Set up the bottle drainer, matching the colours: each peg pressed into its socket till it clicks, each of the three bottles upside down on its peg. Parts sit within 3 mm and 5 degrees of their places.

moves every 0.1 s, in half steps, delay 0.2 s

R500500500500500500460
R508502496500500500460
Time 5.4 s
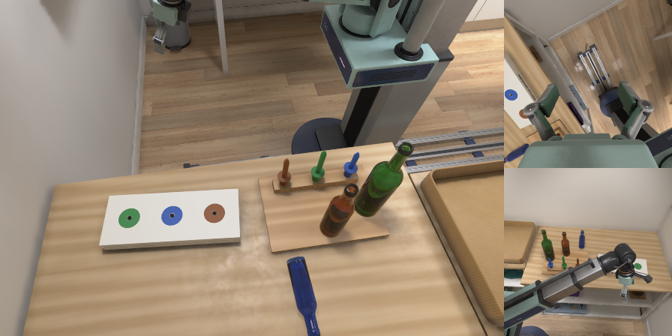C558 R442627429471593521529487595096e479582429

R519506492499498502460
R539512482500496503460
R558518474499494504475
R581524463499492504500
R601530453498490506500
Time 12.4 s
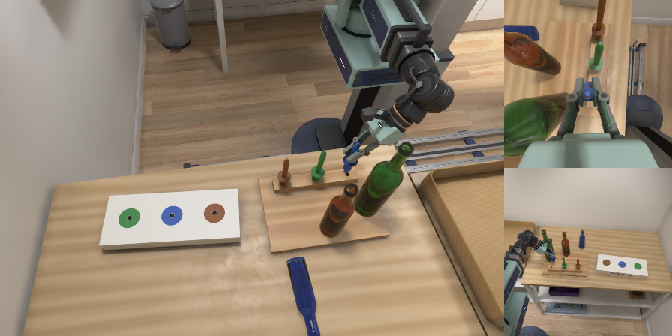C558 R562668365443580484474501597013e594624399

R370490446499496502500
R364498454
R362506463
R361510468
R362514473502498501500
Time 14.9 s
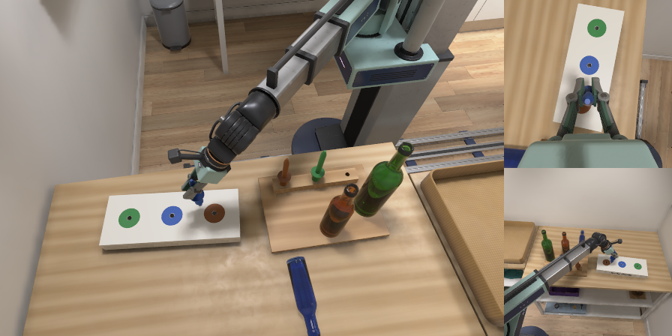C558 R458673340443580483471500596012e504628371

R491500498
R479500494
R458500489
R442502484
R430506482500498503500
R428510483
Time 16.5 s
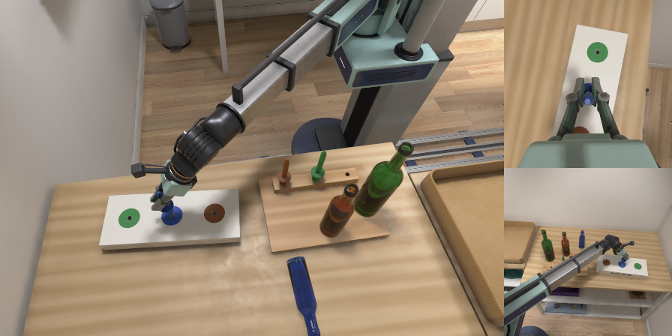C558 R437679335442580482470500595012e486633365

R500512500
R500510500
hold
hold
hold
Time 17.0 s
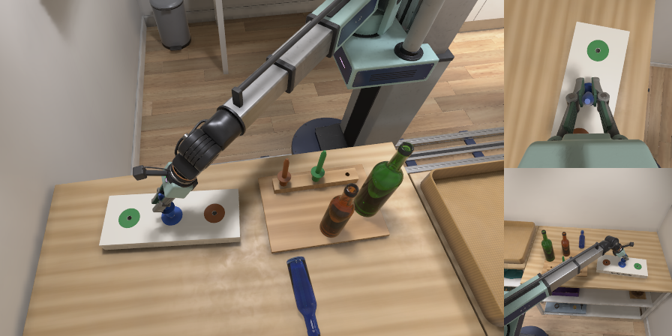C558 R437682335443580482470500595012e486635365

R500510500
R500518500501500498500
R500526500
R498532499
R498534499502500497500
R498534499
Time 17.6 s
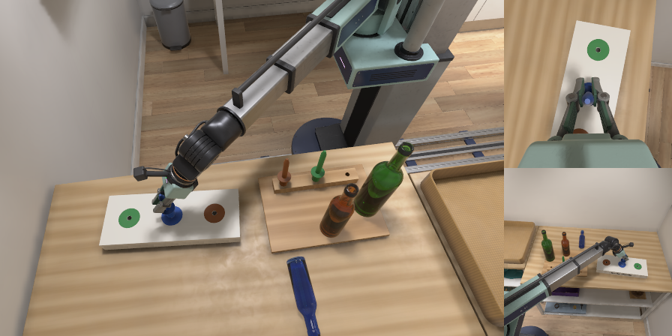C558 R437683335443580482470500595012e485637365

R498538499504500495500
R498542499
hold
R498530499
R500522500501500498500
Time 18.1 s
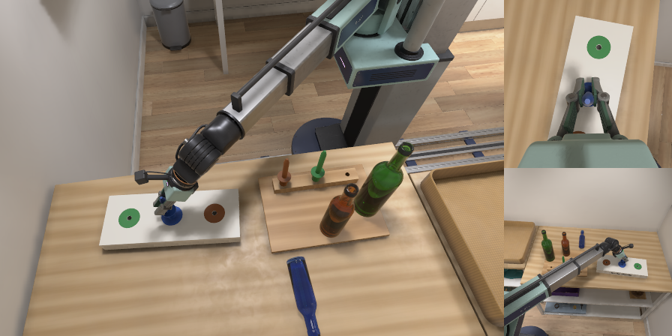C558 R437686335443580482470500595012e485639364

R500512500500500500500
R500504500
R500498500500500500500
R500496500
hold
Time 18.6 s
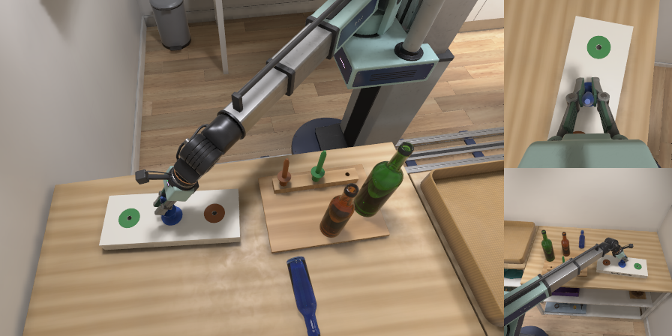C558 R437686335443580482470500595012e485639365

hold
hold
R500496500500500500533
hold
hold
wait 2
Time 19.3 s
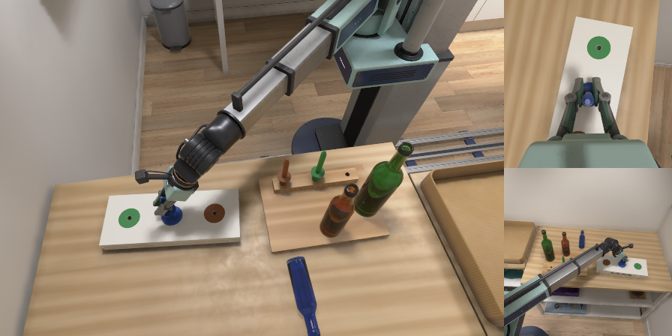C558 R437685335443580482470500595024e485639365

hold
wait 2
R508490503
R518478506
R533458510
R548444513
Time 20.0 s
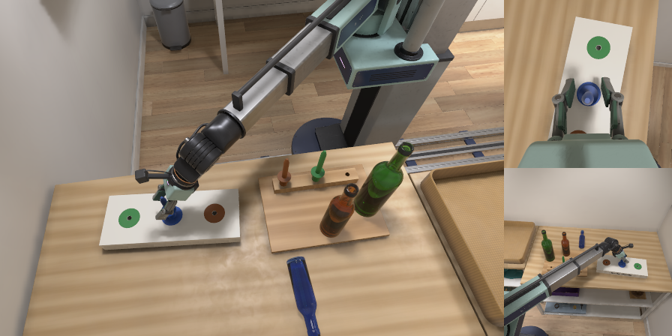C558 R438685335443580482470500595045e486638365

R571436522
R594434529499502502500
R613442533
R622454535
R626464535500500503500
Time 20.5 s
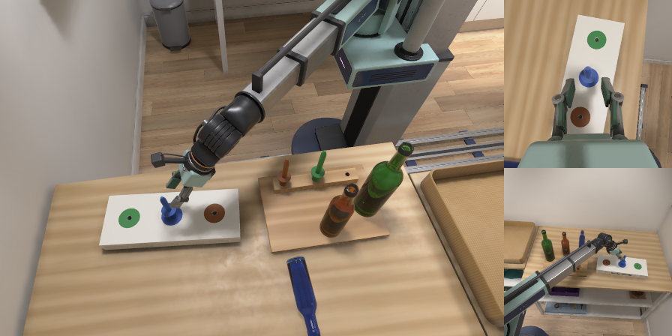C558 R451673339442580482470500595045e496629369

R629470538500500503500
R631474539
R631478539499502502500
R632482538499502502500
R632484538
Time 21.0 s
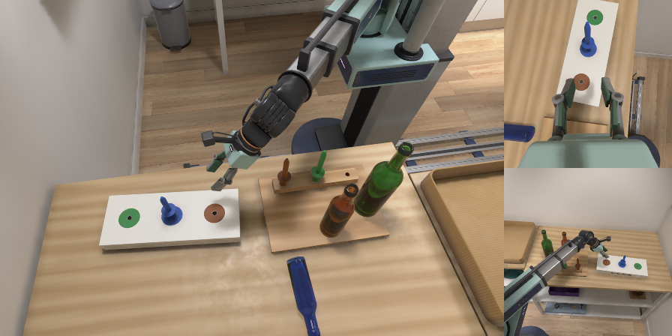C558 R478665347441579482470500596045e521623378

R632486538500500503500
R631488539500500503500
R631490539
R633490540499500502500
R633494540499502502500
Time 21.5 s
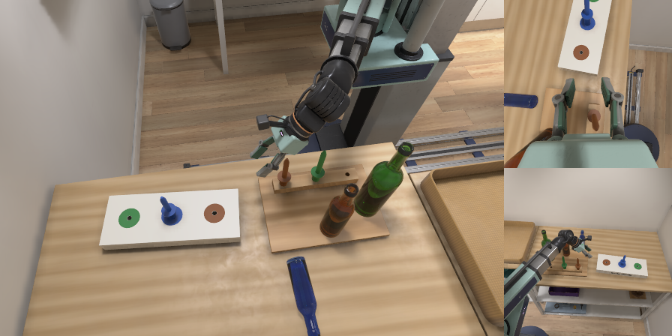C558 R505662355439577482471500596045e547620387

R634496539
R632500538499500502500
R631500536
R619502535
R604502531500500500500
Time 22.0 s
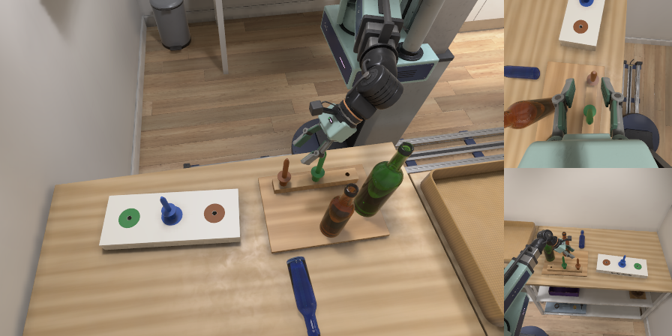C558 R533661363438576482472500596045e571620397

R582504524
R562504517
R542504511500500500500
R527502508
R516500505
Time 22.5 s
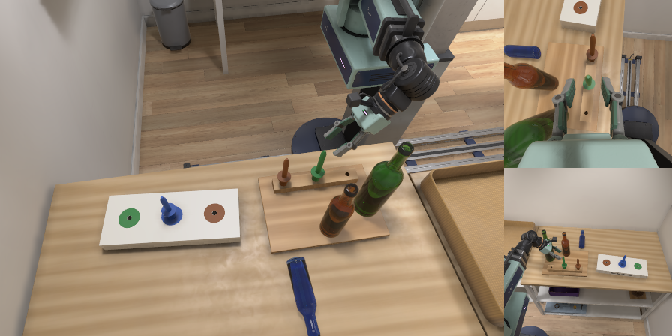C558 R552661369437576481471500596045e588621404

R509500502
hold
hold
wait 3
R496510499
R490520497
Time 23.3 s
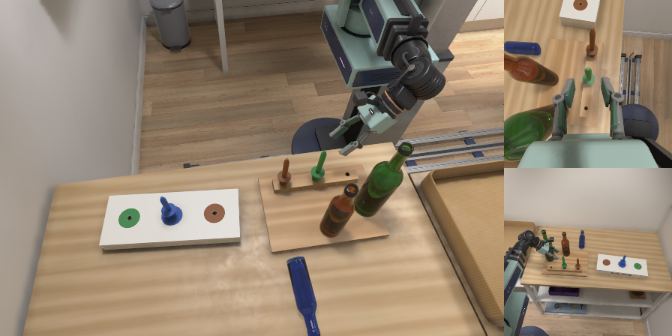C558 R555662370437576481472500596045e591621405

R479540494
R472554491
R467564490
R466568489
R467564490
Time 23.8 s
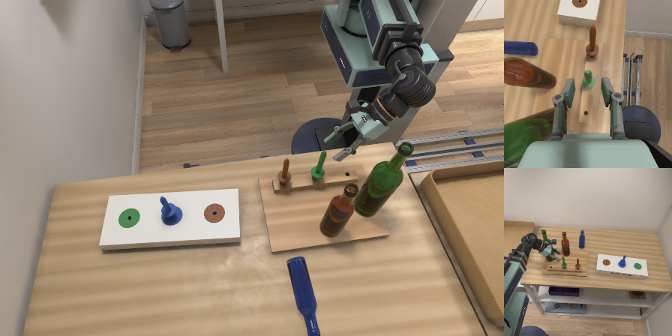C558 R552668369437576481472500596045e589625404

R469558491
R476546495500500500500
R482536497
R488524496
hold
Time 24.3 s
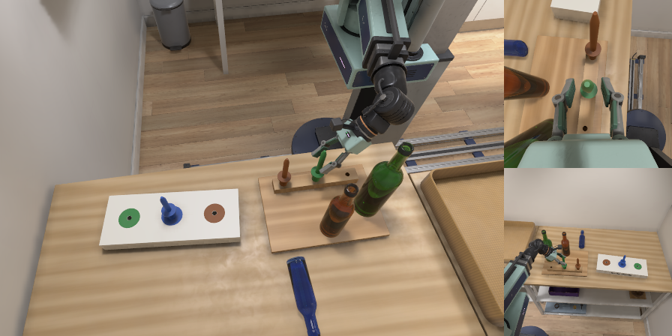C558 R545681367437576481472500596045e584636402

R497508498
hold
hold
hold
R500498500500500500460
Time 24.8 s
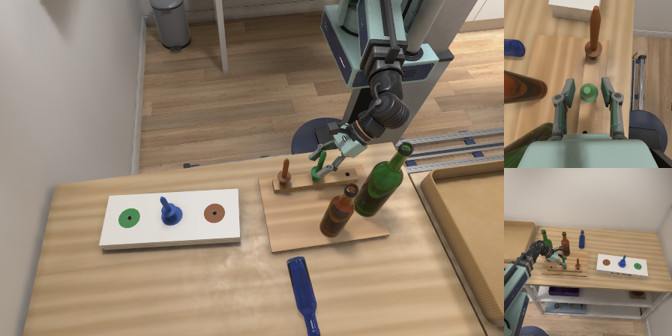C558 R544683366437576481472500596045e582638402

R500498500500500500460
R500500500500500500460
R500500500500500500466
hold
hold
hold
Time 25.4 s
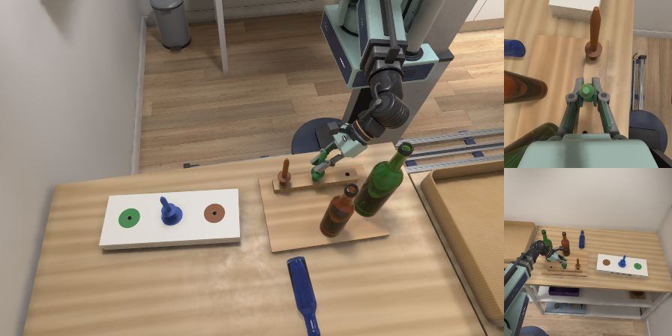C558 R544683366437576481472500596013e582638402

hold
R500488500
R499472502
R499448502
R492430504
R465422516502500501500
R433424529502502501500
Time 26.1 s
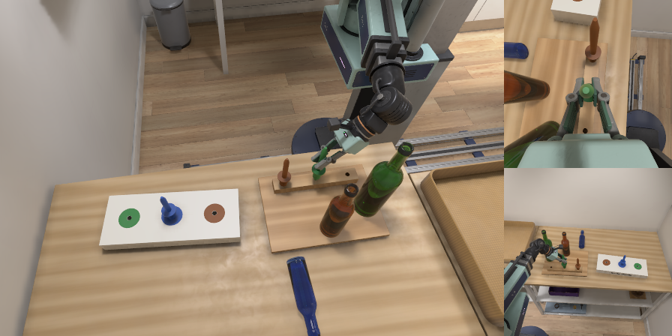C558 R544678366437576481472500596013e582635402

R400440539503502500500
R381458538
R370474529502502501500
R365486518
R362492506
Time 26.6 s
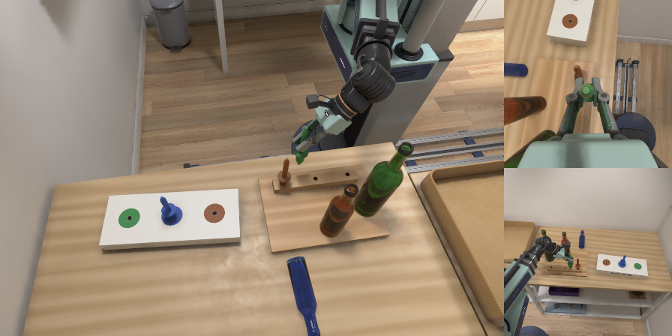C558 R527665372438577483472499596013e571624406

R362498496
R362502486500500503500
R365504480
R365506476
R366506471
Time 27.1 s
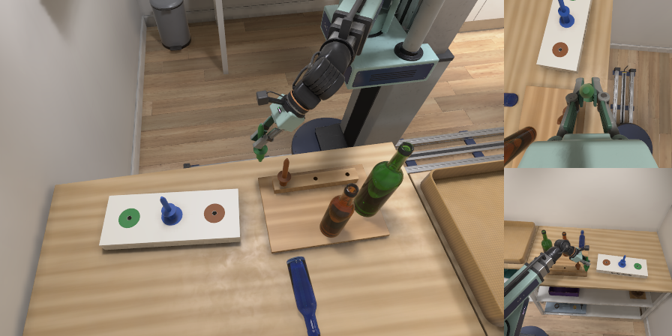C558 R499664373437576484473498596013e548622405

R365508466502498501500
R368508462
R369510458
R371510455499498502500
R373510449
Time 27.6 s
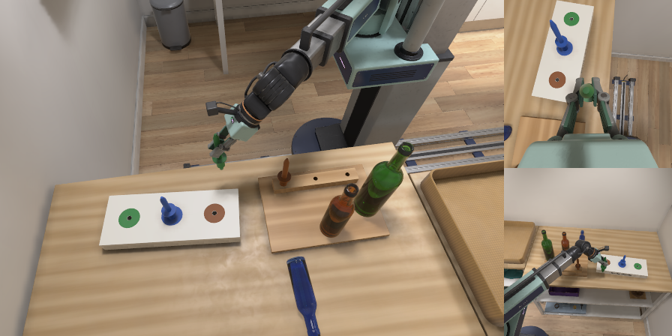C558 R471665366437576484472497596013e524623397

R375510443499496502500
R378512435
R385512430498496499500
R398512430
R414510435
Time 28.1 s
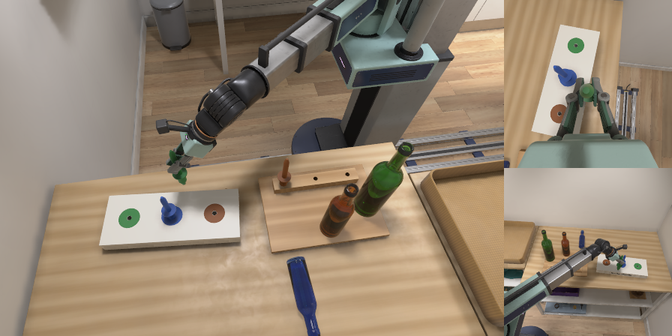C558 R445668354437576482470498595013e499625385

R437508444497498500500
R453506457497498500500
R470504470
R481502478
hold
